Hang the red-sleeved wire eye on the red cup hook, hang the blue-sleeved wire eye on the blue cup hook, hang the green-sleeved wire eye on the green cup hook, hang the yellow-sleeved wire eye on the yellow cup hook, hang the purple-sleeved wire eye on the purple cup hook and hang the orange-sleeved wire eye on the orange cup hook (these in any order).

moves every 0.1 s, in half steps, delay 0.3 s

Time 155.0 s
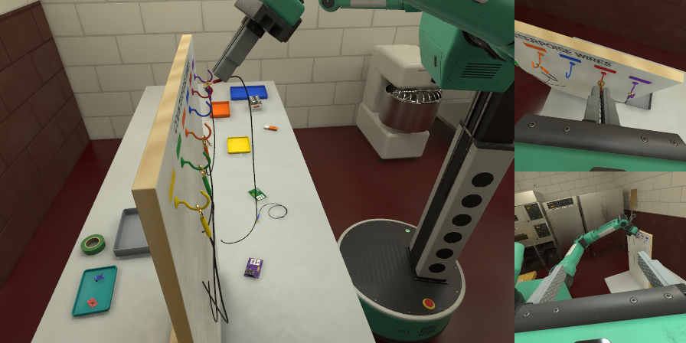C536 R583470527485507401401500515110e579549621 L487539359440578481474504596003e604527344

L507512503495500533500
L506514502495502537500
L503512503497502538500
L500510504496500535500
L500508504496500531500
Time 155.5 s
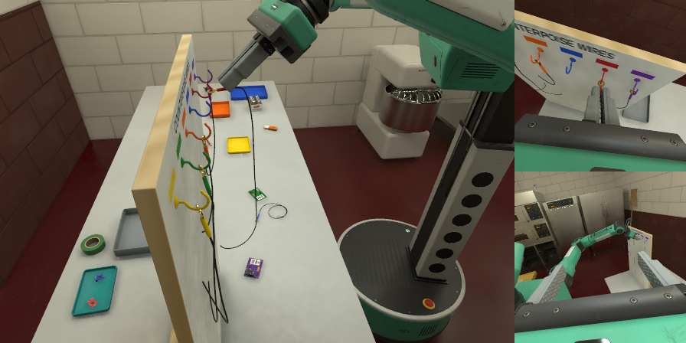C536 R583470527485507401401500515110e579549621 L489542359426564479473501596003e611533341

L500504504499502519500
hold
hold
hold
hold
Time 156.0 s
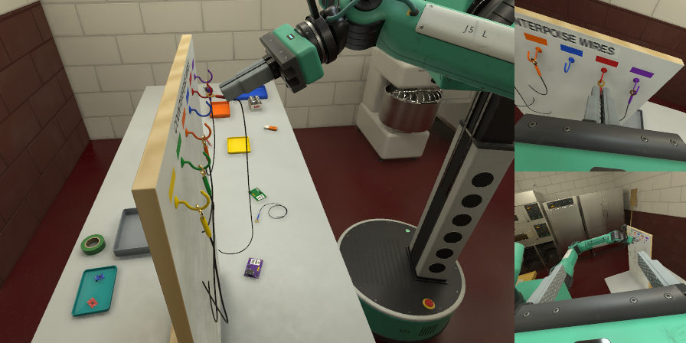C536 R583470527485507401401500515110e579549621 L488545359412543478474496596003e621540338

hold
hold
hold
hold
hold
